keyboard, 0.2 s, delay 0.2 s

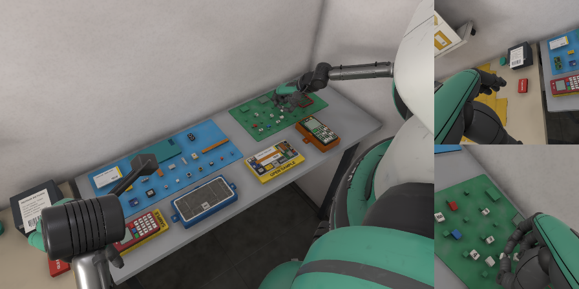R 211 784 844, 0 100 1, -74 0 68, 0, tips 17 35 107, 19 55 108, 7 44 65, -10 41 57, -21 40 52. L -218 472 211, 0 100 0, 83 0 -56, 96, tips 15 12 123, 21 -106 124, 4 -106 125, -12 -107 122, -28 -104 102. Base. Camera 812, -3 75 66, 100 3 0

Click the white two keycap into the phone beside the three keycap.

R> d7 r4 s8 q11
